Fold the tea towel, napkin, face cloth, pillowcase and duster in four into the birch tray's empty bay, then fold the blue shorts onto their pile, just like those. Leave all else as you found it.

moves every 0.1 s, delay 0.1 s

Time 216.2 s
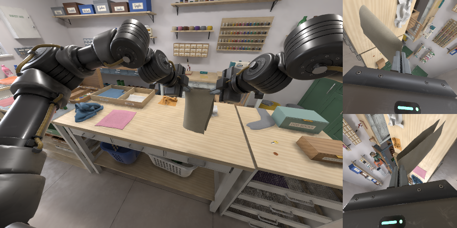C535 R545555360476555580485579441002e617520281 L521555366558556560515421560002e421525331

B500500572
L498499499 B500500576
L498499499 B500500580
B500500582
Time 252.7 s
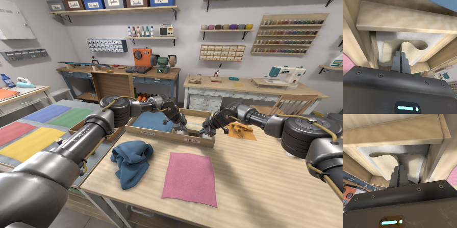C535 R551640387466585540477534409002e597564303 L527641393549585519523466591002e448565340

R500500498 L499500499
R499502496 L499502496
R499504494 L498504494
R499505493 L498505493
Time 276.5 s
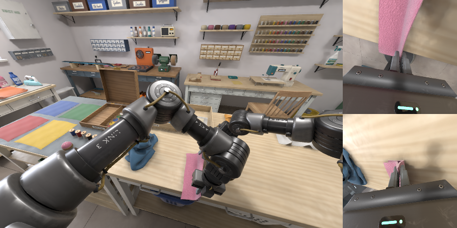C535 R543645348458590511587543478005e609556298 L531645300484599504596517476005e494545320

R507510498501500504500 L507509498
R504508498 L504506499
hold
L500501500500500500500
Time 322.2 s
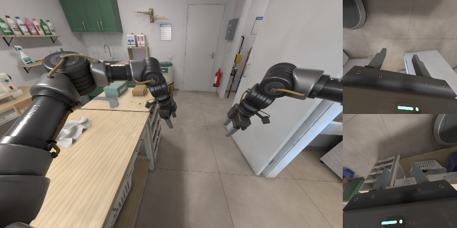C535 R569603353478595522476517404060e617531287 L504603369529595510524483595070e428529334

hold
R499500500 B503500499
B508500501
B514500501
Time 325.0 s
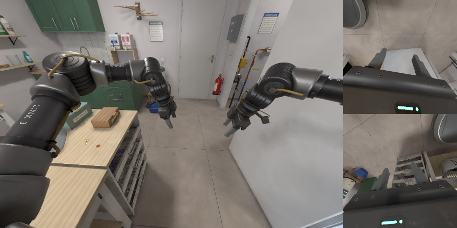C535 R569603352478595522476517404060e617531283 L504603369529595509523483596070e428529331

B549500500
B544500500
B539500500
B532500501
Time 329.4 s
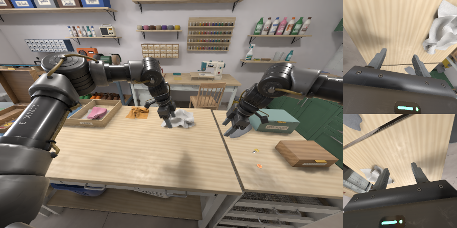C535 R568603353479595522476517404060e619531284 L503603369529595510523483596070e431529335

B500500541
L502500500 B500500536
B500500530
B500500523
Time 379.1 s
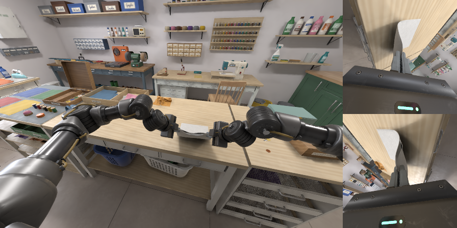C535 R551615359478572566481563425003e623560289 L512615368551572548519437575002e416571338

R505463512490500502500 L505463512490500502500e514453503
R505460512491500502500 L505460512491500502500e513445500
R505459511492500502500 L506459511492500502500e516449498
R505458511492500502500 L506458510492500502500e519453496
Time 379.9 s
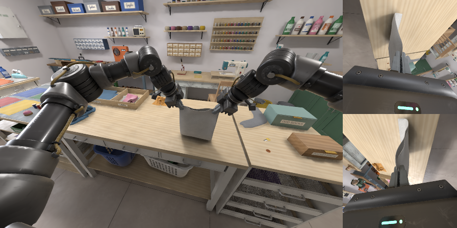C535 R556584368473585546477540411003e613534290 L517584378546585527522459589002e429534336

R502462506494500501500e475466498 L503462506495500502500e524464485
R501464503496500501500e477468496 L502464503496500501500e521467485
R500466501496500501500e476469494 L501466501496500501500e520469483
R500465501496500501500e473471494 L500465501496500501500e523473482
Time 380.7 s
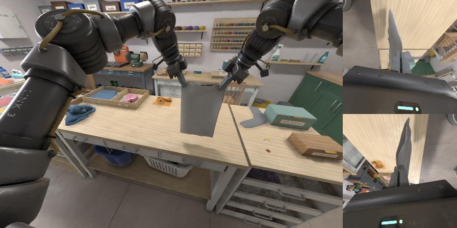C535 R557553372469589533477526406003e586506288 L518553382543589514524474594002e453506321

R500482501 L501482500
hold
hold
hold
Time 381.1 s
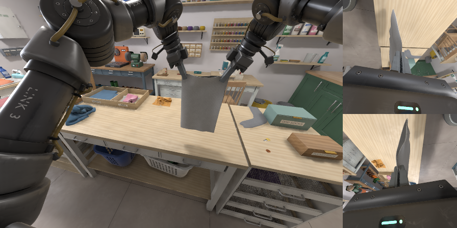C535 R557547372470590532477525406003e580505288 L518547382542590513524475594002e458504318

hold
hold
hold
hold
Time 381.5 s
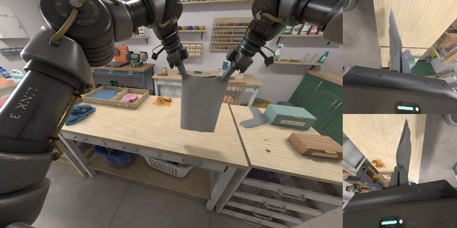C535 R557547372469590531477525406003e580505288 L518547382542590513524476594002e458504318

hold
hold
hold
hold
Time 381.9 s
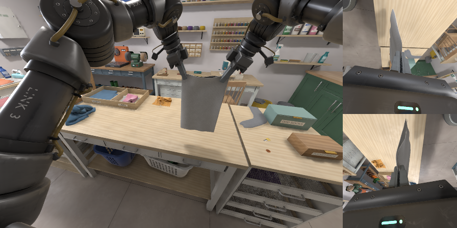C535 R557547372470590531477525406003e580505288 L518547382542590513524476594002e458504318

hold
hold
B500500502
B500500508
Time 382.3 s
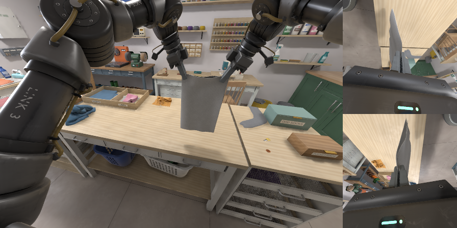C535 R557547372470590531477525406003e580505288 L518547382542590513524476594002e458504318

B500500517
B500500526
R497499500 L496499500 B500500534
B500500541
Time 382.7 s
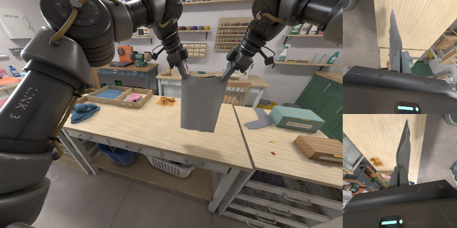C535 R557547372469590531477525406003e580505288 L518547382542590513524476594002e458504318

R497499500 B500500548
B500500555
L499500500 B500500561
R499500500 B500500567
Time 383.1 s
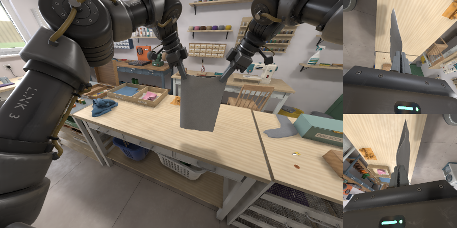C535 R557547372469590531477525406003e579505288 L518547382542590513524476594002e458504318

R498500500 B500500572
L498499499500499500500 B500500577
B500500580
R499499499 L499499499 B500500583
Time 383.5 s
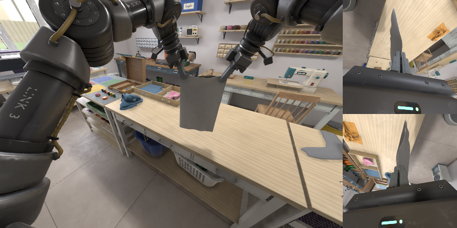C535 R557547372469590531477525406003e579505288 L518547382542590513524476594002e457504318

B500500584
B500500586
B500500586
B500500586
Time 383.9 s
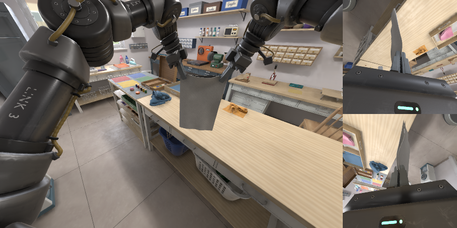C535 R556547372469590531477525406003e579505288 L518547382542590513523476594002e457504318

B500500584
B500500583
B500500579
B500500575
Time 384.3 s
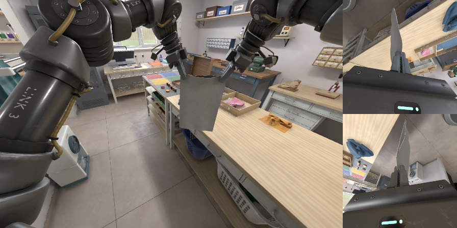C535 R556547372470590531477525406003e579505288 L518547382542590513523476594002e458504318

B500500571
B500500564
B500500559
R502499499 B500500552
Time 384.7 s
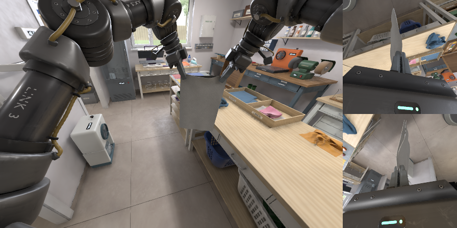C535 R557547372470590531477525406003e580505288 L518547382542590513523476594002e458504318

L501500499 B500500545
L502500499 B500500538
R501500499 L502500499500500500500 B500500530
R502500499 B500500521
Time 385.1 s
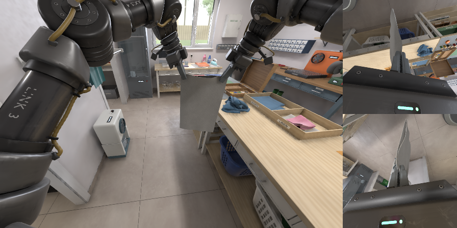C535 R557547372470590531477525406003e579505288 L518547382542590513523476594002e458504318

B500500513
R503500499 L502499499
R502500499 B503500501
B508500500
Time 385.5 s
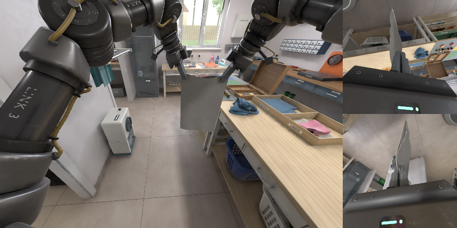C535 R557547372470590531477525406003e580505288 L518547382542590513524476594002e458504318

B515500500
L500502503 B521500500
B526500500
B531500500
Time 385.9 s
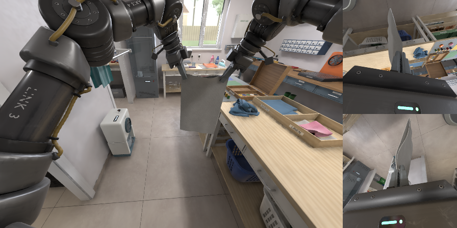C535 R557547372470590532476525406003e580505289 L518547382542590513524475594002e458504319

B536500500
B541500500
B546500500
B551500500
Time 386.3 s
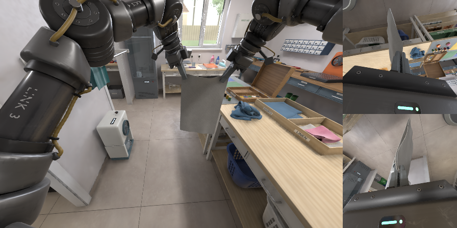C535 R557547372470590531476525406003e580505289 L518547382542590513524476594002e458504319

B555500500
B559500500
B562500501
B564500501
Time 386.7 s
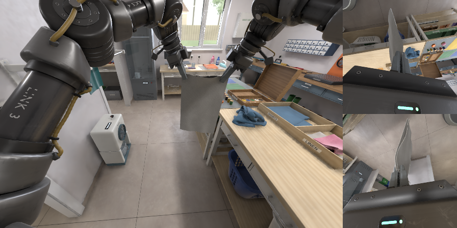C535 R557547372470590531476525406003e580505288 L518547382542590513524476594002e458504318

B568500501
B570500500
B571500500
B571500500
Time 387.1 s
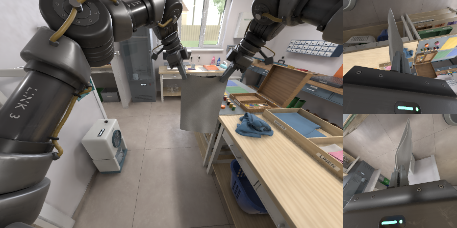C535 R557547372470590531476525406003e581505292 L518547382542590513524476594002e459504322

B573500501
B573500501
B572500501
B571500501
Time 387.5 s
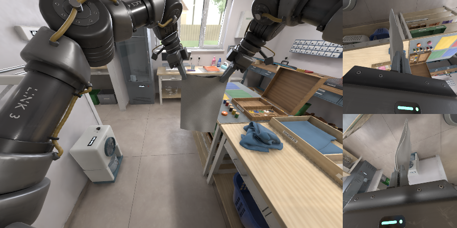C535 R557547372469590531477525406003e580505288 L518547382542590513524476594002e458504318

B571500501
B569500500
B567500500
B564500500
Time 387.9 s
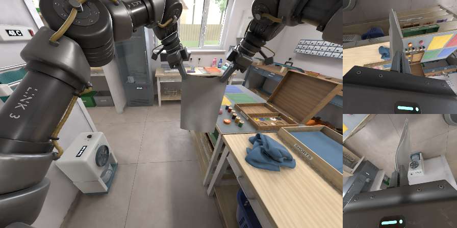C535 R557547372469590531477525406003e580505288 L518547382542590513524476594002e458504318

B561500501
B558500501
B554500500
B550500500
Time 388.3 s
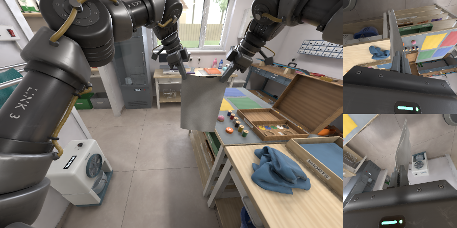C535 R557547372469590531477525406003e580505290 L518547382542590513524476594002e459504320

B545500500
B540500501
R499499498500500500500 B535500500
R499498497 B530500500
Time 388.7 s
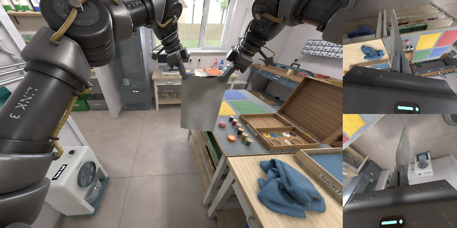C535 R557547372469590531477525406003e580505289 L518547382542590513524476594002e458504319

B524500500
B519500500
B513500500
B508500500
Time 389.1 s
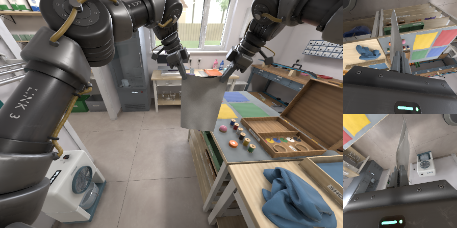C535 R557547372469590531476524406003e580505288 L518547382542590513524476594002e458504318

B503500499
B500500494
B499500485
B500500476
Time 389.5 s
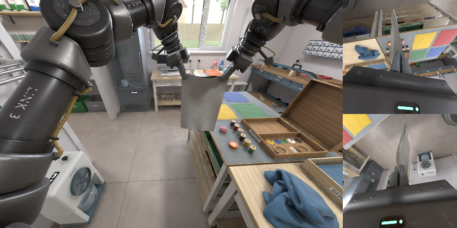C535 R557547372469590531476524406003e580505288 L518547382542590513524476594002e458504318

R503500500 L503500500 B500500468
R504501500 B500500461
L502500500 B500500453
L501499498500501500500 B500500446
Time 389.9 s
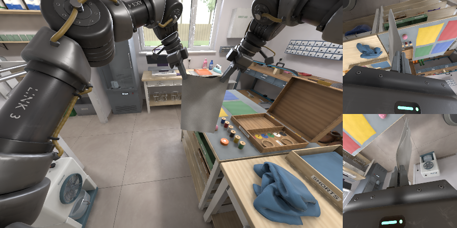C535 R557547372469590531476524406003e580505288 L518547382542590513523476594002e458504318

B500500440
R501499498 B500500435
B500500430
B500500425
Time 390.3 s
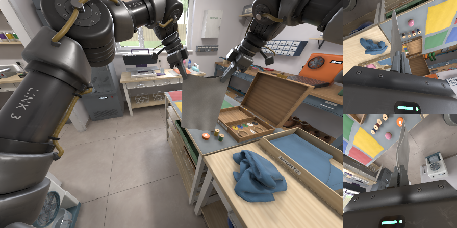C535 R558547372469590531477525406003e580505288 L519547382542590512524476594002e459504318

R501500499500501500500 L501500499 B500500421
R501499499 L501499499 B500500417
B500500416
B500500414
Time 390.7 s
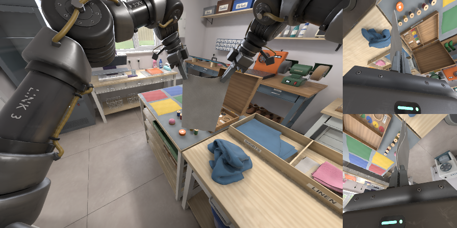C535 R558547372470590531476524406003e581504288 L519547382542590512524476594002e459504318

B500500413
B500500414
B500500414
B500500417
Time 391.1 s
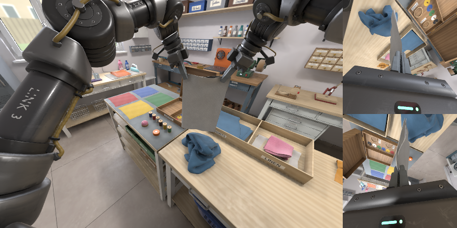C535 R558547372470590531476524406003e581504288 L519547382542590512524476594002e459504318

B500500419
B500500422
R500500499500500500500 B500500427
B500500431
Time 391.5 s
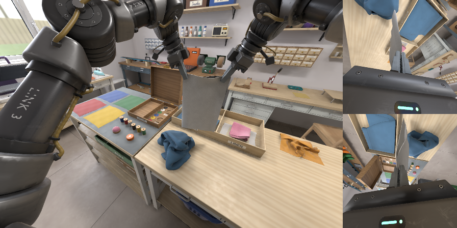C535 R558547372469590531476524406003e580504288 L519547382542590512524476594002e459504318

R499500500 B500500437
B500500442
B500500449
L498500500 B500500456
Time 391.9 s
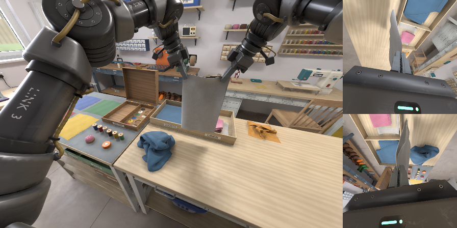C535 R558547372469590531476524406003e581505287 L519547382542590512524476594002e461504319

R498499499 B500500464
R498499500 L498500500 B500500471
B500500479
B500500488
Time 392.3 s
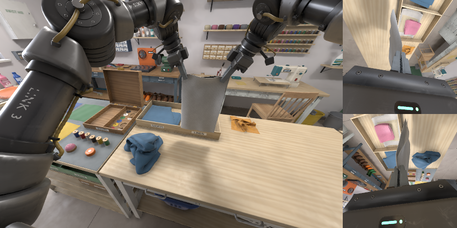C535 R557547372469590531476524406003e580505288 L519547382542590512524476594002e458504318

R498500500 L497499500
hold
hold
hold
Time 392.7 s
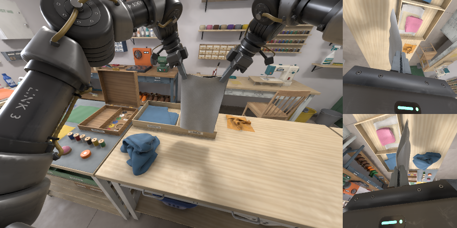C535 R557547372469590531476524406003e580505288 L518547382542590512524476594002e458504318

L501500499
hold
hold
hold
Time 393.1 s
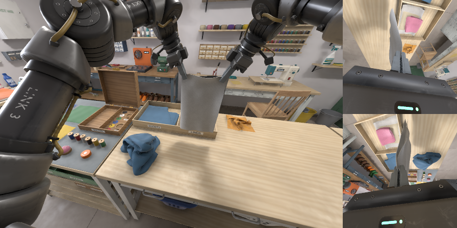C535 R557547372469590531476524406003e580505288 L518547382542590512524476594002e458504318

hold
B503500500
B513500502
B528500504
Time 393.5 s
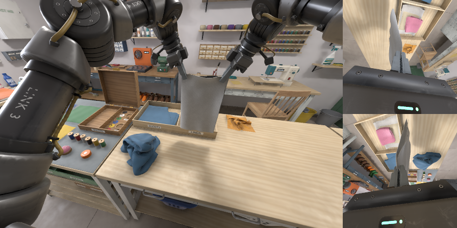C535 R557547372469590531476525406003e580505288 L518547382542590512524476594002e458504318

B539500505
B543500506
B536500505
B521500504
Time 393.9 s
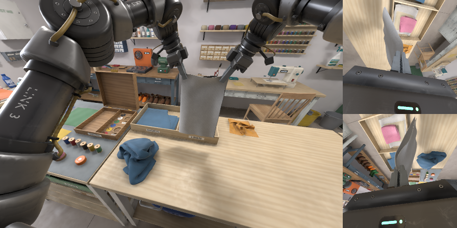C535 R557547372469590531476524406003e580505288 L518547382542590512524476594002e458504318

hold
hold
hold
hold
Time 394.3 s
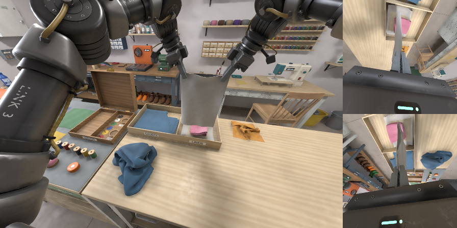C536 R556547369469590531476524406003e581503279 L517547378542590512524476594002e453502311

hold
R501508505 L501507505
R504512515 L503512516
R503509514
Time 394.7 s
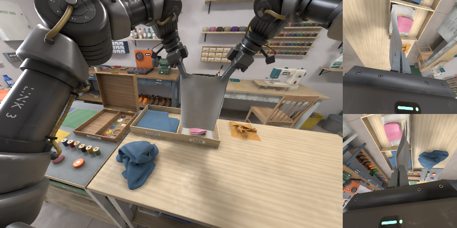C534 R557545372470590532476526406003e582504291 L518545382542590513524474594002e458504321

hold
R498494492
R498495491 L498495491
R499499497500500500500
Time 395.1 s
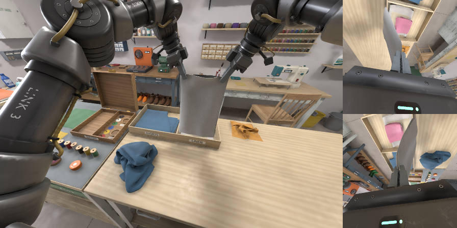C535 R557547372469590531476524406003e580505288 L518547382542590512524476594002e458504318

hold
hold
hold
hold
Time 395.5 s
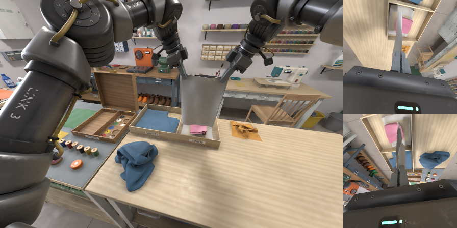C535 R557548372469590530476524406003e579505288 L518548382542590512524476594002e458504318

hold
hold
hold
hold
